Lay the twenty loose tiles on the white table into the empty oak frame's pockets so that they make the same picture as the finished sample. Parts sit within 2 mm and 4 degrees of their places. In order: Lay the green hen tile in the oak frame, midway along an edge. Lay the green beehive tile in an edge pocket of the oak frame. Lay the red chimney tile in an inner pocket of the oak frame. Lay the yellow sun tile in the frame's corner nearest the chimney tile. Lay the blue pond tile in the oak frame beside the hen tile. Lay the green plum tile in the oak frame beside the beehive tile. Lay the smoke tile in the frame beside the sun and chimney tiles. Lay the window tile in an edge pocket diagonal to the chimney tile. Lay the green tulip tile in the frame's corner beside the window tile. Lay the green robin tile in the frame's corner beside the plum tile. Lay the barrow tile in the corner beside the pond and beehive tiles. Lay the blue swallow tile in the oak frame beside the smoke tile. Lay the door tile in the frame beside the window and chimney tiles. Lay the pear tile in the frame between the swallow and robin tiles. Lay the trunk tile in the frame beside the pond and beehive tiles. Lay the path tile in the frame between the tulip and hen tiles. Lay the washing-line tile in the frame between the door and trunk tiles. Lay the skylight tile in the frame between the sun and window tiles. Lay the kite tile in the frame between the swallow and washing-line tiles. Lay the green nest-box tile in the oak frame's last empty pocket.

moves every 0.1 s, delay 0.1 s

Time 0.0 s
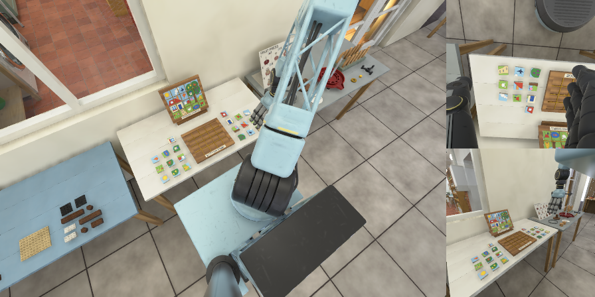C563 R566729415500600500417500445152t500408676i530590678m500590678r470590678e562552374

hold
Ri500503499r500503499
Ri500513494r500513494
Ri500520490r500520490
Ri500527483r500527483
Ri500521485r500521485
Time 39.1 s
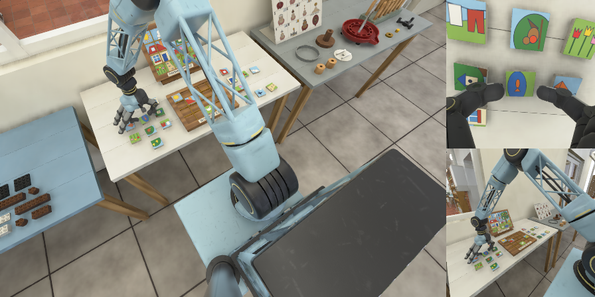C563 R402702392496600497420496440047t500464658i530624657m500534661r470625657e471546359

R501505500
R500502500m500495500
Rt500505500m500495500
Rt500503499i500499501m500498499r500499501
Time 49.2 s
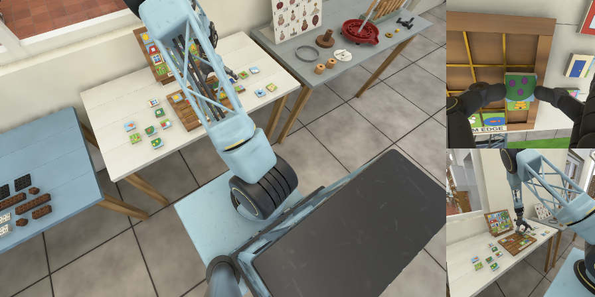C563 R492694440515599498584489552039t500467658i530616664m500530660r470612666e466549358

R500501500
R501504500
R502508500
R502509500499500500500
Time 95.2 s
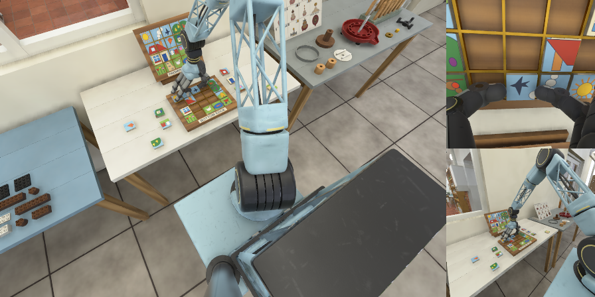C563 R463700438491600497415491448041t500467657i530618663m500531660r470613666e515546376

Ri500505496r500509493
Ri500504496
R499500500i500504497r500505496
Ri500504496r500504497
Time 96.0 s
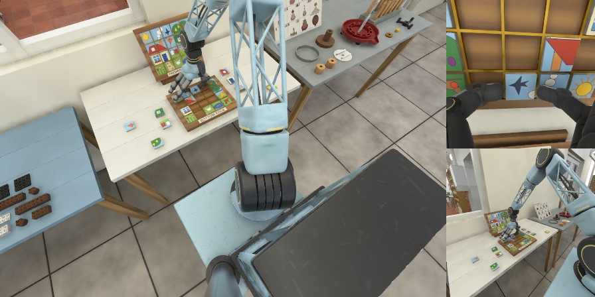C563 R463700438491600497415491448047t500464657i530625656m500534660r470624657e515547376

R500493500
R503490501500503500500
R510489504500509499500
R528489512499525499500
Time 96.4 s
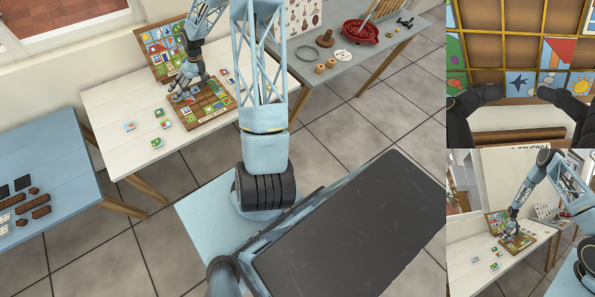C563 R463698438491600497414491449047t500464657i530624658m500534660r470624657e515545375

R545490519499540499500
R556494524499548498500
R556498525499549498500
R555502525499549498500
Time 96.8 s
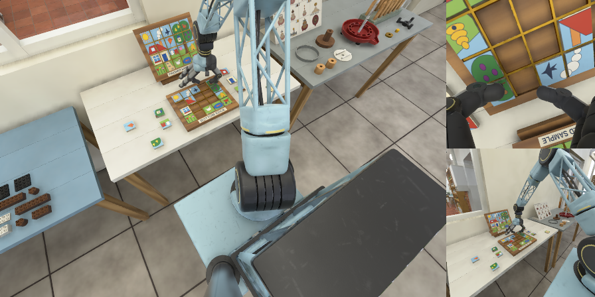C563 R480694445492600500400492497047t500464657i530624658m500534660r470624657e517541372

R556503524499549498500
R554505523499548498500
R550507522499545498500
R538508517500533499500
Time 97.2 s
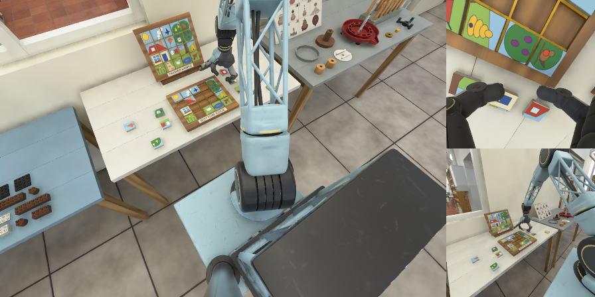C563 R506695456496600503429495571047t500464657i530624658m500534660r470624657e517544375

R523507511500520499500
R510503504500509499500
R502501501
hold
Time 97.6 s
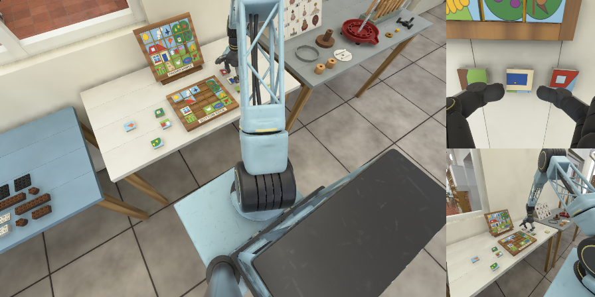C563 R515697460498600503451496587047t500464657i530624658m500534660r470624657e517547377

hold
R500507500500500500500
R501513499
R501515499
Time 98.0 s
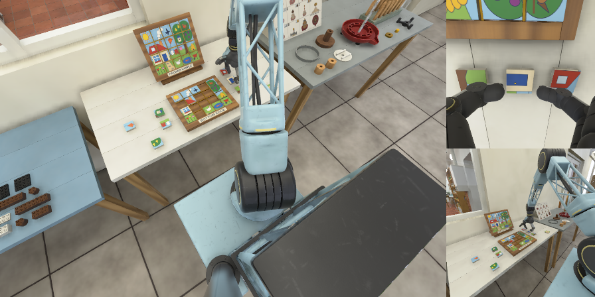C563 R515700460498600503451496587047t500464657i530624658m500534660r470624657e517548378

R500512500t500500501m500499500
R499508500t500504501m500496500
R500505500t500504500
R500502500m500495500
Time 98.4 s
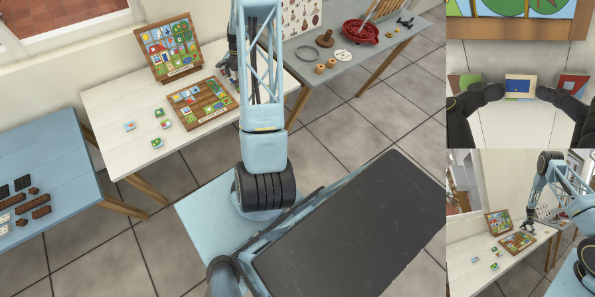C563 R515704460498600503451496587042t500466658i530624658m500531660r470624657e517550380

Rt500504500m500495500
Rt500502499m500498499
Rt500504499i500497502m500496498r500494505
Ri500494505r500493506
R500496500i500493505r500492506
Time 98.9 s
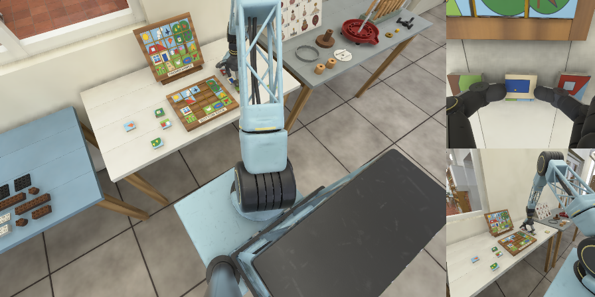C563 R515704460498600503451496587039t500467658i530620661m500530660r470622660e517550380

R499490499t500503499i500497502r500492506
R497483497m500496499r500492506
R493480492501500500500i500504497m500497499r500493505
R479480477501500499500r500496502
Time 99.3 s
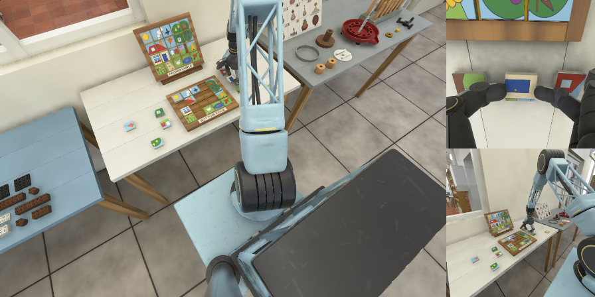C563 R514699459498600504451496587039t500467658i530610669m500530660r470612667e516546376

R464484462502499499500i500506495r500499500e474473470
R456490454502499498500t500502499r500502499
R456496453502499498500i500505496
R457500454502499498500r500502499
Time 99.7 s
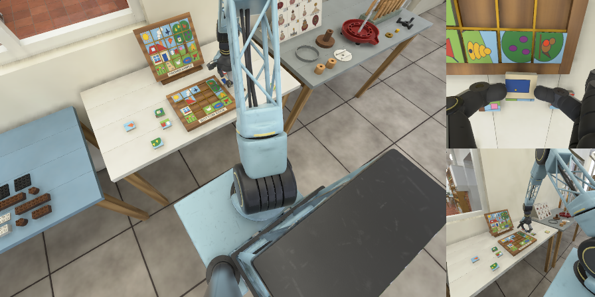C563 R500694444499600507450494586039t500468658i530611668m500530660r470611668e505536364

R456500454502498499500
R455499453502498499500
R457500453501499498500
R458500455501499498500
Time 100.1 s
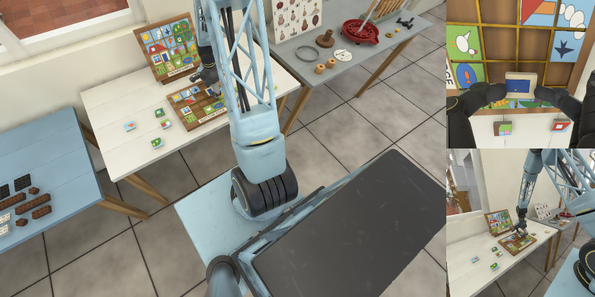C563 R483694427500599511448491585039t500468658i530613667m500530660r470612667e496531354

R460501458501499499500
R470501469501499499500
R482501480501499499500
R492501491
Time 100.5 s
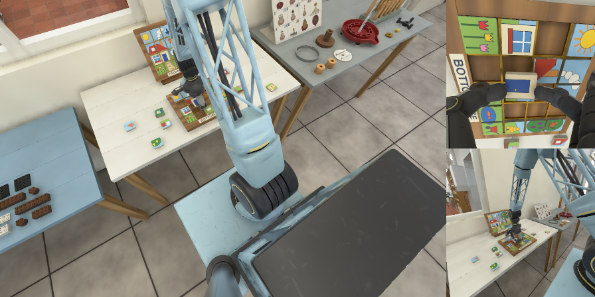C563 R467694411502599513447490584039t500468658i530613666m500530660r470612667e484528343

hold
hold
hold
R500504500499500500500
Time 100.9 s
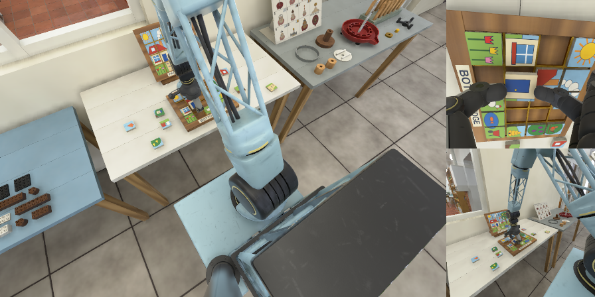C563 R465694408503599513447490584039t500468658i530613666m500530660r470612667e482528341

R500508500
R500509501
R500508500
R501505500
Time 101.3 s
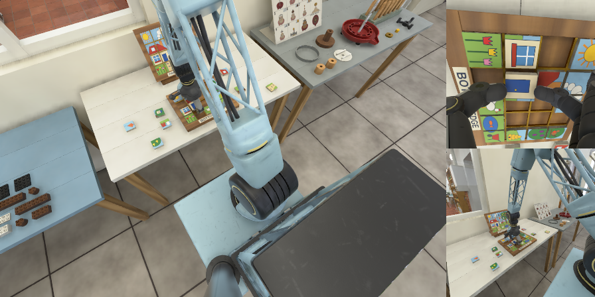C563 R465697408503599513447491584039t500468658i530613666m500530660r470612667e481530344

R501504500
R500502499
R499501498
R500501498498500503500
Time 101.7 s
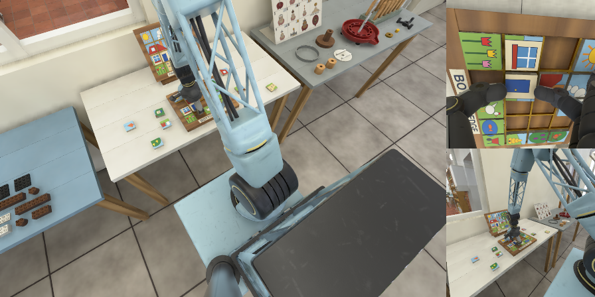C563 R465699408503599513447491584039t500468658i530613666m500530660r470612667e480530345

R501502500497500505500m500498499r500501499
R502502501497500505500t500501500i500501499m500499500r500501500
R500501501498500504500t500499500i500501500m500499500r500500501
Rm500501500r500499501
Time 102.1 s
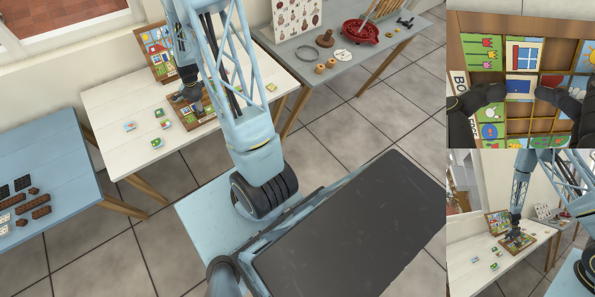C563 R465700408498600510447491584039t500468658i530613667m500531661r470613666e486530348

Rt500498500i500503498r500501499
Rt500496500i500505496m500504500r500504497
Ri500507494r500508493
R501500500i500508494r500508493
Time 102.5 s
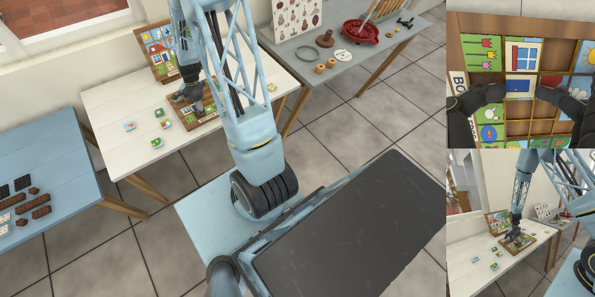C563 R465700408496600509447490584042t500466658i530615665m500532661r470614666e489530350

Ri500507494r500507494
R500496500r500505496
R500493500r500503497
R498490497
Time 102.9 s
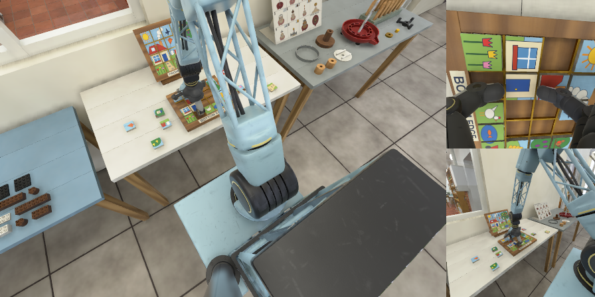C563 R466699408496600509447490584047t500464658i530623658m500534661r470623658e489529349

R494489492499500500500i500501499r500501499
R481489477
R469491463499501499500
R463494454499501499500
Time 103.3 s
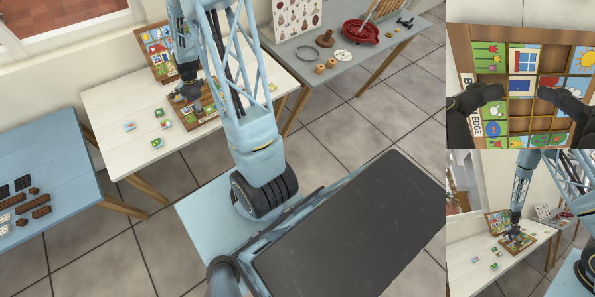C563 R462695404496600508448491585047t500464658i530624657m500534661r470625657e488527344

R463498454
R464500455498500500500
R462500455498500499500
R463502454498500499500
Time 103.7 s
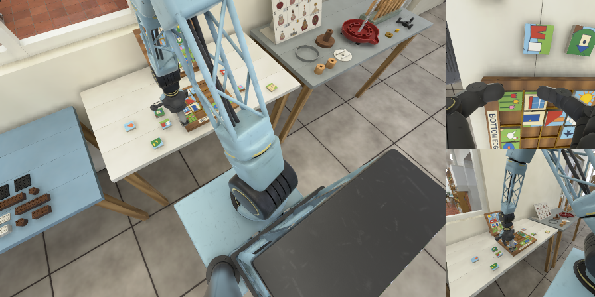C563 R446693385497600507448492585047t500464658i530624657m500534661r470625657e479524332

R463504454
R464507456498501500500
R466508459
R475507469
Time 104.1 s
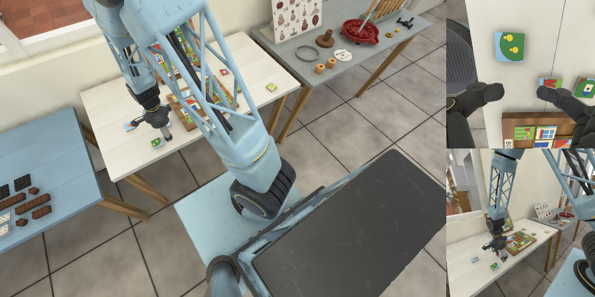C563 R431695366498600505449495586047t500464658i530624657m500534661r470625657e469525322

R485505480499500500500
R494503492
R498502498
hold
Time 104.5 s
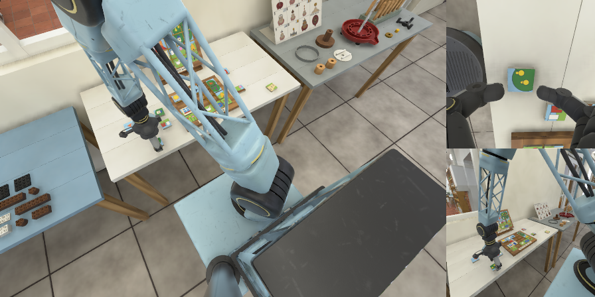C563 R423698357498600504450496586047t500464658i530624657m500534661r470625657e463526317

hold
R500506501
R500512501500499500500
R500515501
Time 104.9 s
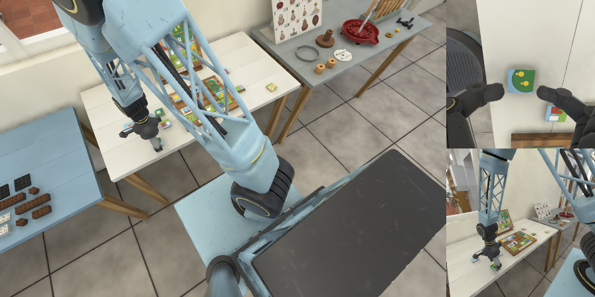C563 R423698357498600504449496586047t500464658i530624657m500534661r470625657e463527318

R501512500t500501500m500499499
R501508500t500504500m500496499
R500505500
Rm500495500
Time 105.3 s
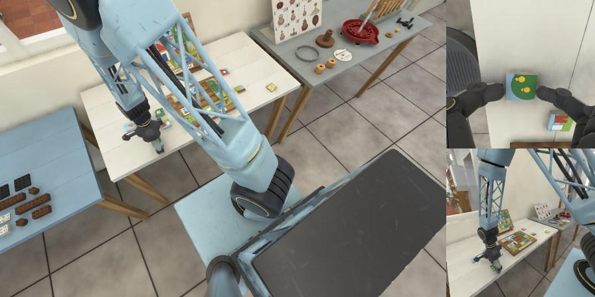C563 R423704357498600504449496586045t500465658i530624657m500533660r470625657e460530321

Rt500505500m500495500
Rt500502500i500499501m500498500r500499501
Rt500503499i500494505m500496498r500494505
R500500500i500493506r500493506
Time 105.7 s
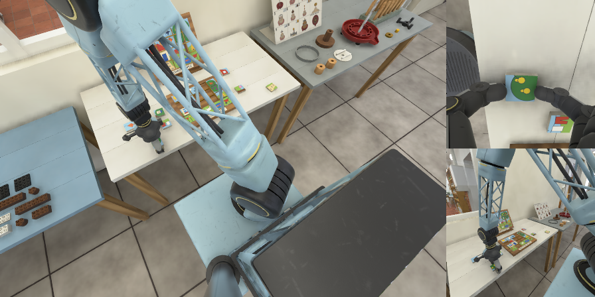C563 R423704357498600504449496586039t500468658i530624657m500530660r470624657e459530321

R501495500t500503499i500492506r500492506
R501489501i500492506m500496499r500492506
R502483503500503500500i500492506r500492506
R504480509500509500500i500493505m500497499r500494504
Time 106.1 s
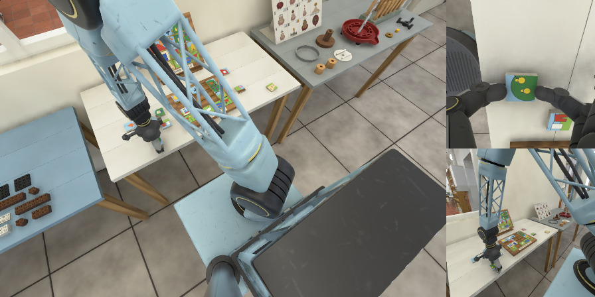C563 R423701357498600504449496586039t500468658i530614665m500531660r470614665e462528319

R513481525501525499500t500502499i500497502
R523484541501541499500r500499501
R528491549501549498500i500501499r500501499
R528497550501551498500i500502499r500501499e484511503
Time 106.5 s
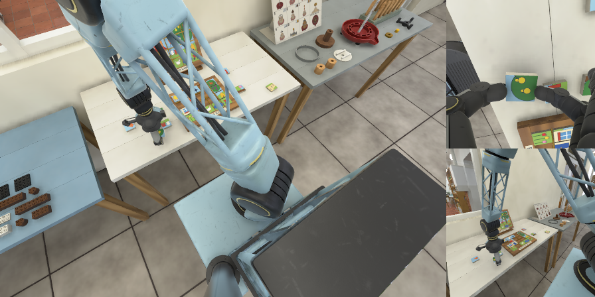C563 R430694369501600505490495599039t500468658i530610668m500531660r470610668e463526318

R527501550501551497500i500502499r500502499e478516506
R528501551501550497500e478519511
R528500551500550497500i500501499e479521516
R528500550500550498500e480524519
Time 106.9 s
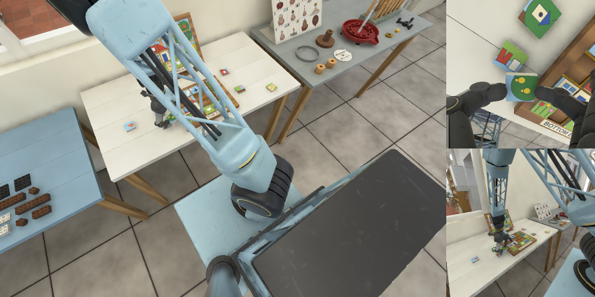C563 R443694390507600502560494580039t500468658i530612667m500531660r470612667e455534323

R528500551500550498500e481526523
R529501551499550498500
R529500551499549498500
R529501551498549498500
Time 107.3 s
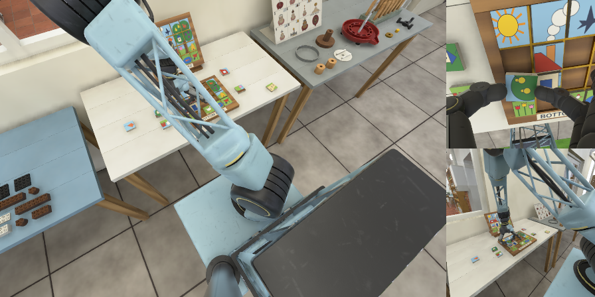C563 R455694411509599494598492518039t500468658i530612666m500531660r470612667e448546334

R529501550498550499500
R529501550498550500500
R529501549499548500500
R527501546499545500500
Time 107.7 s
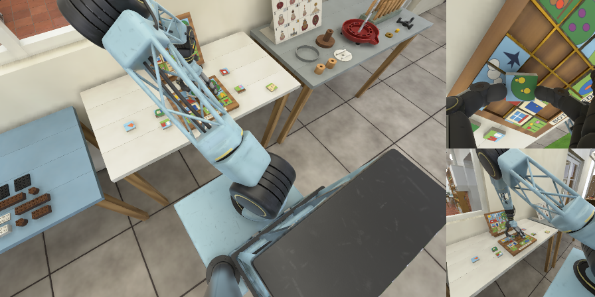C563 R465694429504599487589490455039t500468658i530612666m500531660r470612667e447556347

R521502534499534500500
R513501521499521501500e505514517
R506500509500510501500
hold
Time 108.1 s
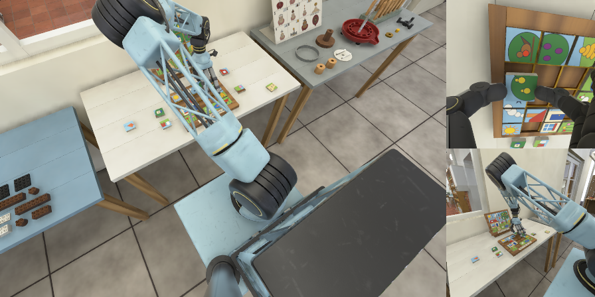C563 R474694445497599485554489416039t500468658i530612666m500531660r470612667e450566360

hold
hold
R500504500501500500500
R500507500502500500500
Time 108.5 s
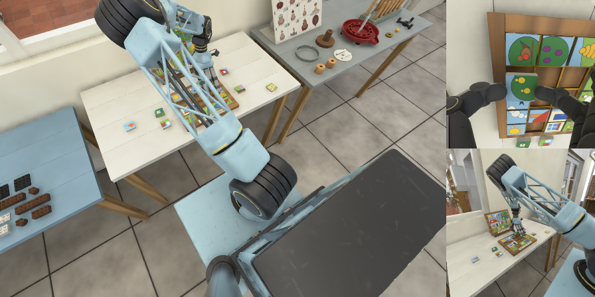C563 R474694445496599485553489416039t500468658i530612666m500531660r470612667e450566360

R500508500
R500507499501500500500
R501506500
R500504500
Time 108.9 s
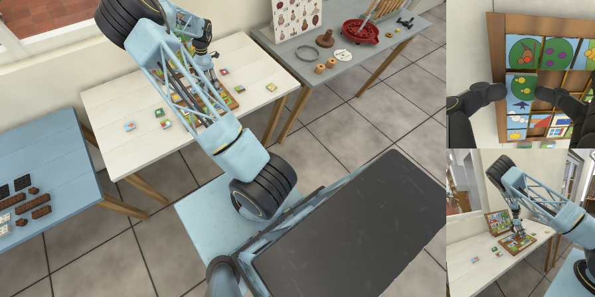C563 R474697445496599487553491416039t500468658i530612666m500531660r470612667e450567360

R500502502
R501501502500500499500
R501501501502500497500
R499502500503500495500m500498499r500500499
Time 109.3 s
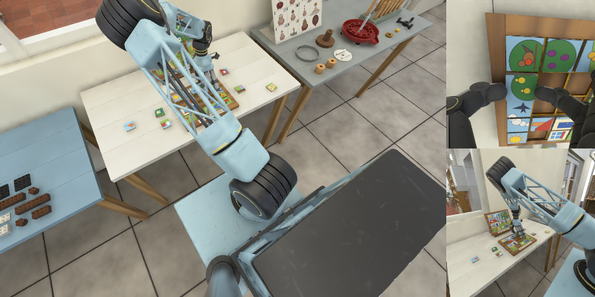C563 R475699445497599487553491415039t500468658i530612666m500531660r470612667e450568361

R498502499503500495500t500501500m500499500r500500499
R499502500502500497500t500499500m500501500r500501500
R500500500501500498500r500501500
Rt500498500m500501500
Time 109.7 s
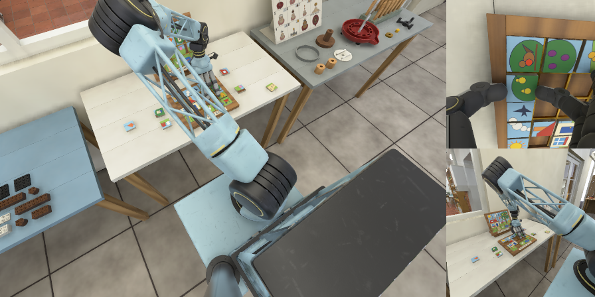C563 R474699445503600491552491415040t500468658i530612666m500532660r470614666e445569358

Rt500496500i500504497m500503500r500503498
Rt500496500i500508494m500502500r500508494
Ri500509493r500509493
Ri500507494r500506494
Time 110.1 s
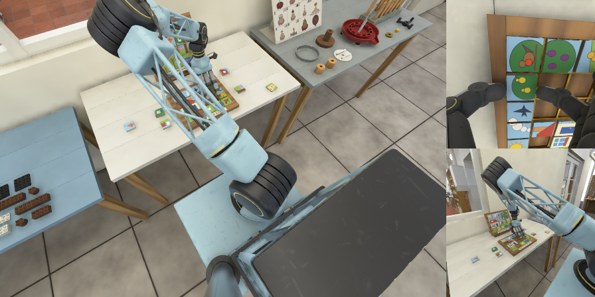C563 R474699445504600491552491415045t500465658i530616664m500534660r470617664e445569357

R500497499i500505496r500505496
R501493499r500504496
R504490500r500503497
R512489500r500505496
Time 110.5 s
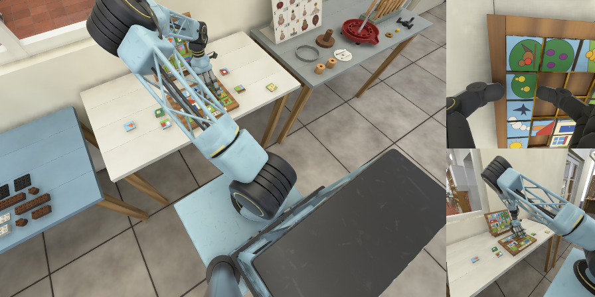C563 R475697445504600491552491415046t500464658i530624657m500534660r470621660e446567357

R536490499501500501500r500503497
R559492498502500501500r500505496
R572497498502501501500r500505496e527487516
R572502497502501500500
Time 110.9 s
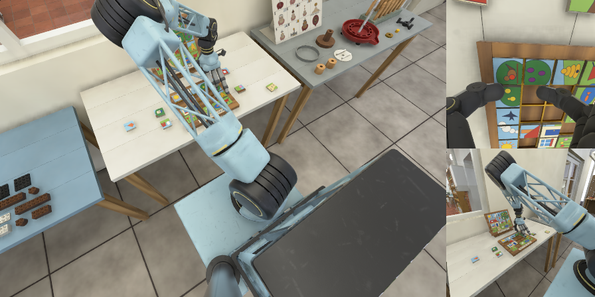C563 R492694444502600493552493415046t500464658i530624657m500534660r470621660e454562361

R569506498502500500500r500502498
R565506498502500500500
R550506498
R530506498
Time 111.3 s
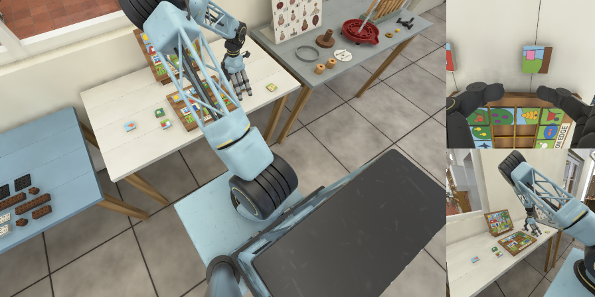C563 R517696443502600495552495415046t500464658i530624657m500534660r470625657e465560368

R513504499501500499500
hold
hold
hold
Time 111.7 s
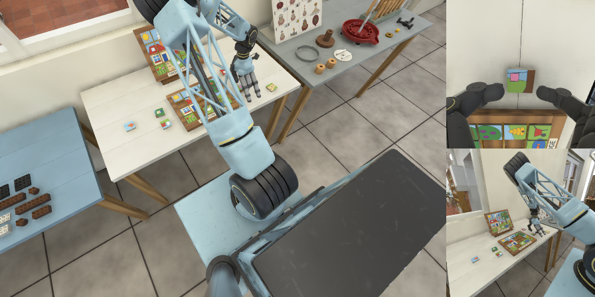C563 R526698443502600496552496415046t500464658i530624657m500534660r470625657e469560371

R500506500500501500500
R500511499
R500514499
R500511500t500501500m500498500
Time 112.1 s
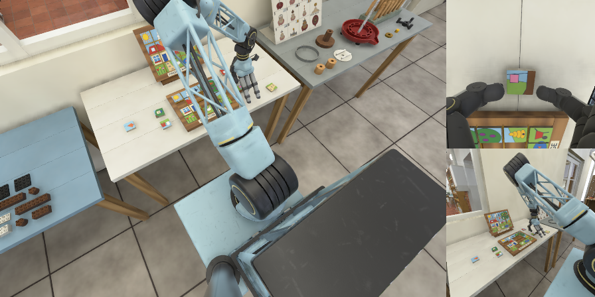C563 R525700443502600496551496414046t500464658i530624657m500534660r470625657e469561371

R500508500t500504500m500495500
R500505500m500495500
Rm500495500
Rt500505500m500499500
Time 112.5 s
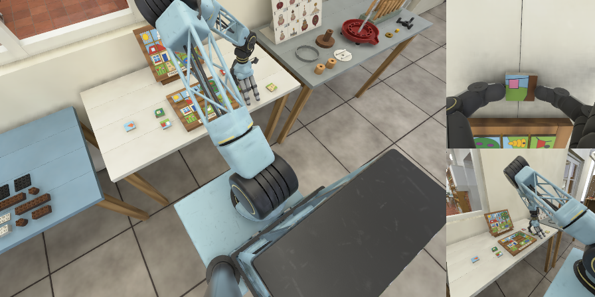C563 R526704443502600496551496414040t500467658i530624657m500530660r470625657e469563373

Rt500502500i500499501m500497499r500499501
Rt500503499i500494505m500494498r500494505
Ri500493506m500494498r500493506
R500496500i500492506m500495498r500492506
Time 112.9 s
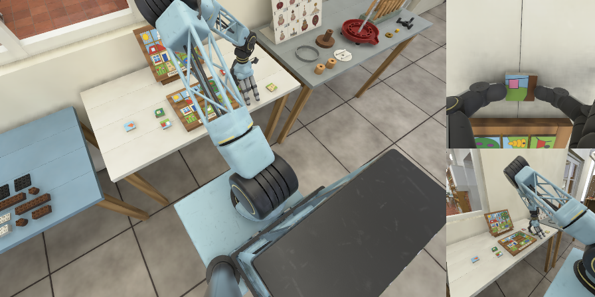C563 R526704443502600496551496414039t500467658i530620661m500530660r470620661e469563373

R499490500t500502499i500492506m500496498r500492506
R497483498500497500500i500493505r500492506
R493480496499491500500i500494504r500493505
R481480489498476501500i500497502m500497499r500496502e496481481
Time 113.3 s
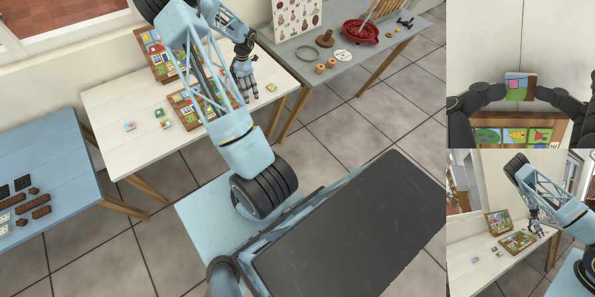C563 R525699442502600496554496416039t500467658i530612667m500530660r470612667e469561371

R467483482497460501500t500502499r500499500
R459490478496452500500i500501499r500502499
R459496477496451500500
R460500477496452499500r500502499
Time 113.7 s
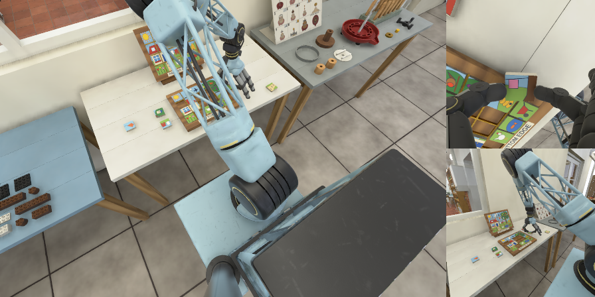C563 R511693435505600494591493459039t500467658i530610668m500530660r470611668e468551362

R459499477496452499500i500501499
R459500477496453498500i500501499
R463501479497457498500
R472501484498468498500
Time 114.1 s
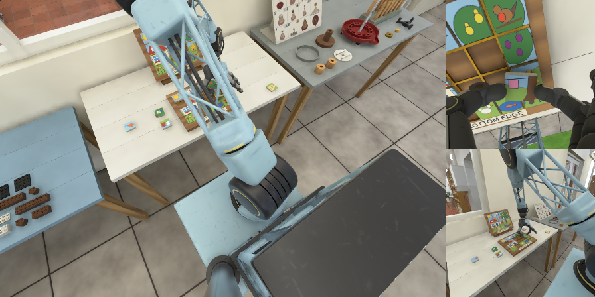C563 R494693425512599494595491528039t500467658i530611667m500530660r470612667e465544352

R483500490499480499500
R492501496499491500500
hold
R500500500500500500500
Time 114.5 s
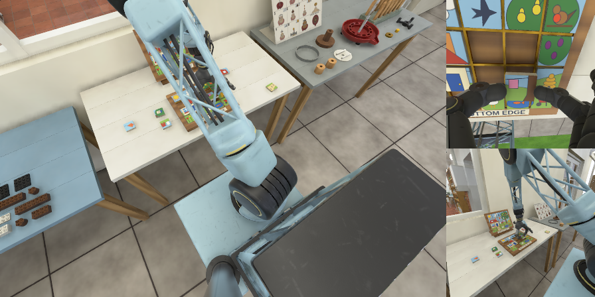C563 R488694422514599495585490553039t500467658i530612667m500530660r470612667e464541347

hold
R500500500
R501504500
R501508500500500501500
